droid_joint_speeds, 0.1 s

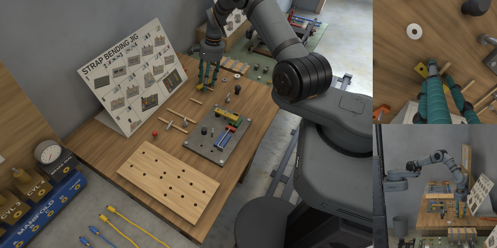R joints 12 35 61 80 -3 52 43, 531 -309 19, 4 15 -99, -93 36 1, 50. Torso joints 863. Base. Camera 298 487 741, 25 -58 -77, -93 -37 -2

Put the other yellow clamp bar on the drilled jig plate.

[0.00, -0.01, 0.01, -0.02, -0.01, 0.01, 0.01, 0.82, 0.000, 0.000, 0.000, 0.00]
